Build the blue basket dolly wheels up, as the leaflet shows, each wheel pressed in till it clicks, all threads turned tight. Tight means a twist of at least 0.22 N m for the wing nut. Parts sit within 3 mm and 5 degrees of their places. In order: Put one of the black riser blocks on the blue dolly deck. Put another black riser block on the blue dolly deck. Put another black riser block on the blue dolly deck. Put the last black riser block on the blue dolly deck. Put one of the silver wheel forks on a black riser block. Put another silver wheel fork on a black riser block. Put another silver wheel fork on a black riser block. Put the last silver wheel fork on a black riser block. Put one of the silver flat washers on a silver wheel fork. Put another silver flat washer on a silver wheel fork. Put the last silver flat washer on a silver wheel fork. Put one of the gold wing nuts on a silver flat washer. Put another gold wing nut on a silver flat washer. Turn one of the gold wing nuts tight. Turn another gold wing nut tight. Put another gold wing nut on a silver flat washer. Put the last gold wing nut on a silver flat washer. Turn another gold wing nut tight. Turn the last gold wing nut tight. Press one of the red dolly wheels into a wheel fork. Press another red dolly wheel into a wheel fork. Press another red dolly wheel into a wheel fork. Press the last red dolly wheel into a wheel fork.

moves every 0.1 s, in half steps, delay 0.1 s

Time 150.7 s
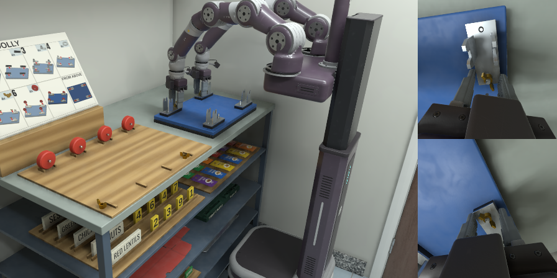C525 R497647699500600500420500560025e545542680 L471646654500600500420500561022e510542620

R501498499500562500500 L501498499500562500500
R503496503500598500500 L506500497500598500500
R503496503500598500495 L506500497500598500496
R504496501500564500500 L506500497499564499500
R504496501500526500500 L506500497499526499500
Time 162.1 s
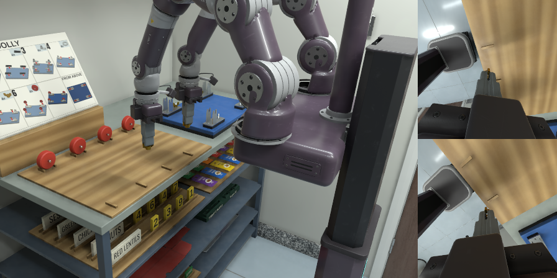C525 R491624554500600500443500582003e528509542 L464624509500600500443500582003e493509482

B504457500
B505451501
B506445501
B506441500
B506437500
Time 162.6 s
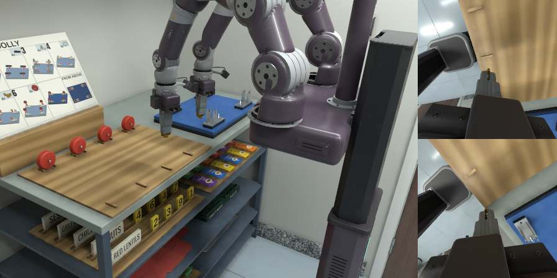C525 R504624583500600500443500582003e540509567 L477624538500600500443500582003e505509507

B506434500
B506433500
B506431500
B507430501
B507432501
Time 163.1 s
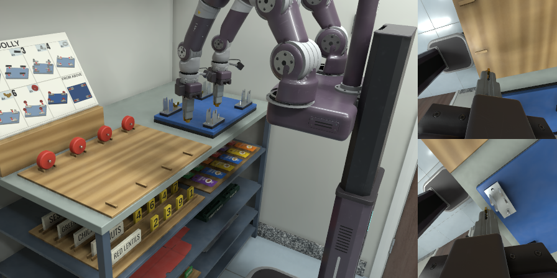C525 R519624614500600500443500582003e556509602 L492623569500600500443500582003e521509542

B506433500
B506435500
B506438501
B506442500
B505446500
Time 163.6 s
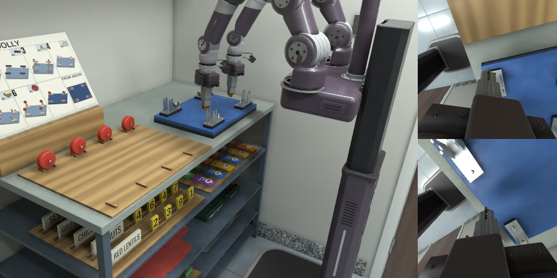C525 R534624647500600500443500582003e571509634 L507623602500600500443500582003e536509574

B504452500
B504458500
B504465500
B503472501
B502479500
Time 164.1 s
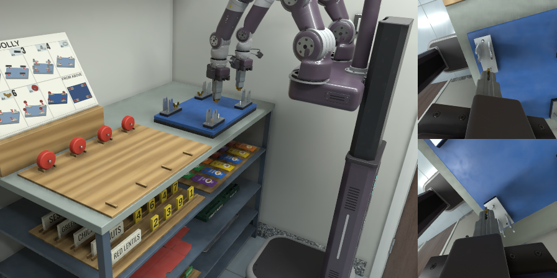C525 R543624667500600500443500582003e580509654 L516623622500600500443500582003e545509594

R500498494 B501486500
B500493500
hold
hold
hold
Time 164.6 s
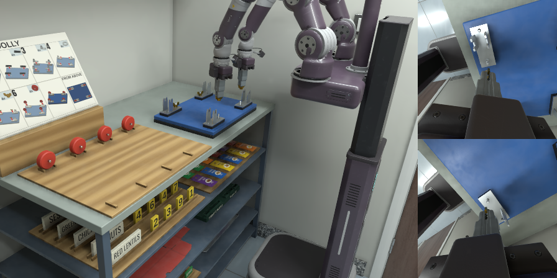C525 R545624670500600500443500582003e581509658 L517623625500600500443500582003e546509598

hold
hold
hold
hold
hold
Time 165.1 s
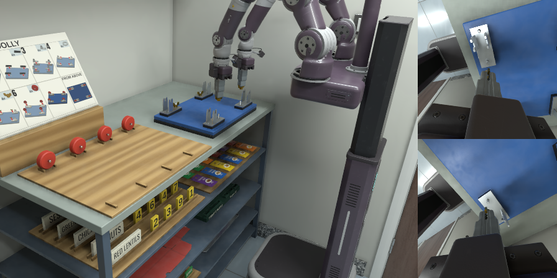C525 R545624670500600500443500582003e581509658 L517623625500600500443500582003e546509598

R504508501 L504508501
R507520504 L507520504
R506536506 L507536504
R504548504 L504548501
R503542500 L503542500
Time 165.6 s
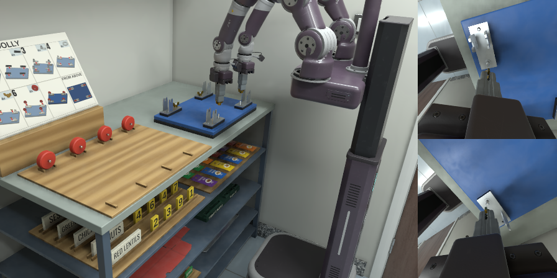C525 R545632671500600500443501582003e578514660 L518631626500600499443501582003e544515601

R501526499 L501528499
R503510497 L503512497
hold
hold
hold
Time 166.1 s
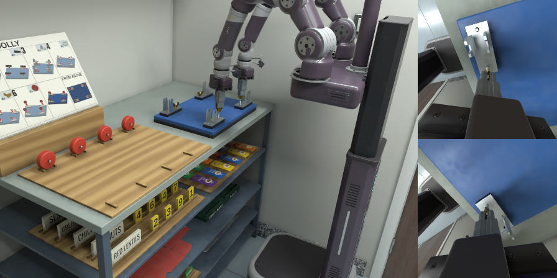C525 R546636671500600500443500582003e577517660 L518635626500600500443500582003e543518602

R500506500 L500504500
R501510499 L500510500
R501512499 L500512500
R501510499500496500500 L501510499500496500500
R501508499500480500500 L503508500500480500500
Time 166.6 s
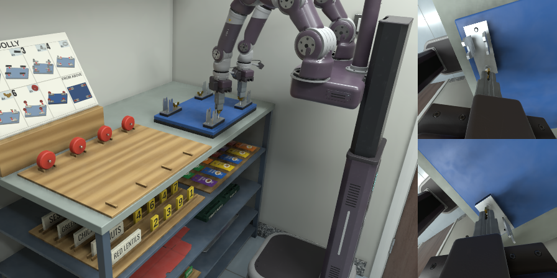C525 R545639671500600500442500581003e576519660 L518638626500600500442500581003e543520602

R503506500501462501500 L503506500501462501500
R503504500501448501500 L501504499501448501500
R501502499500442500500 L501500499500442500500
R501500499500462500500 L501498499500462500500
R501498499500488500500 L501498499500488500500
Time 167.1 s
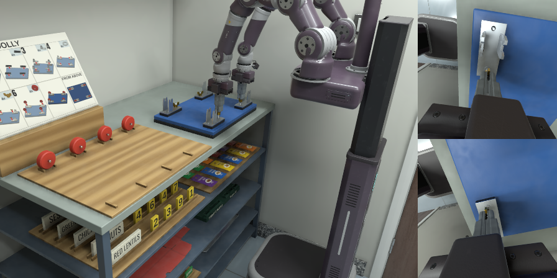C525 R545640671500600500414500551003e576520661 L518639626500600500414500550003e542521603

hold
hold
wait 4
R501504499500450500500 L501504499500450500500
R500508500501410499500 L501508499500410500500
R500508500501436501500 L501508499500436500500
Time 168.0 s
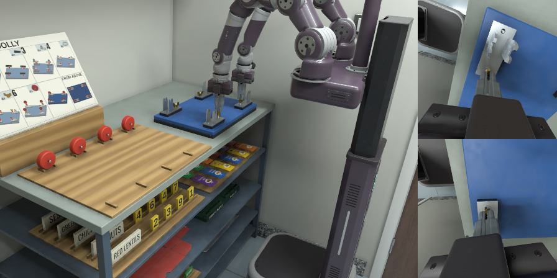C525 R545641671501600500402501518003e575521661 L518640626500600500402500518003e542522603

R499506499 L501508499
R501506499500498500500 L503506500
R501504499 L503504500
hold
L500502500500500500500
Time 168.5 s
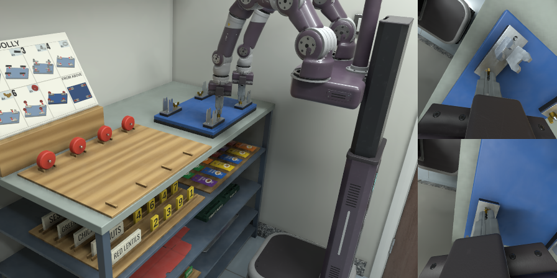C525 R545643671500600500400500509003e574522661 L518642626500600500400500509003e541523603

hold
hold
R501502499500500500529 L501502499500500500529
hold
R503504497 L501506499
R501506496 L501508499
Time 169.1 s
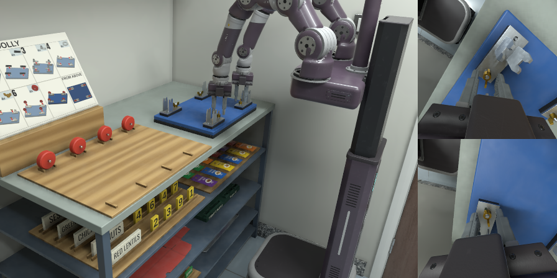C525 R545643671500600500400500509032e574523661 L518643626500600500400501509032e541524603

R503510494501500501500 L503510497
R501510496 L503510497
R501506499 L501506499
hold
hold
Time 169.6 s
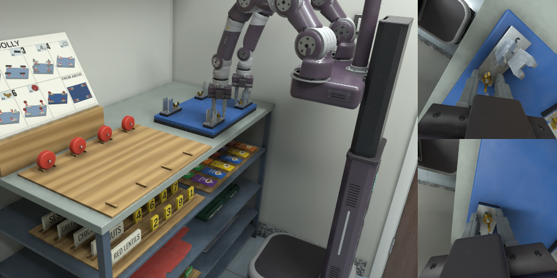C525 R545646670500600500400500509032e573525661 L518645626500600500400500509032e541525604

R501498499500500500480 L503498500501500501480
hold
L501498499
hold
L501498499500500500495
R501498499500500500495
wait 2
R501498499500550500500 L501498499500550500500
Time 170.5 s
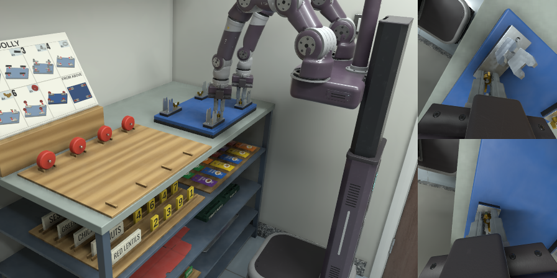C525 R545646670500600500401500515015e573525661 L518645626500600500401500514015e541525604

R501500499499600501500 L501500499500600500500
R501500499499614501500 L501500499500614500500
R503500497499616501500 L501500499500616500500
R504500499499616501500 L501500499500616500500
R504500499497616500500 L503500497500616500500
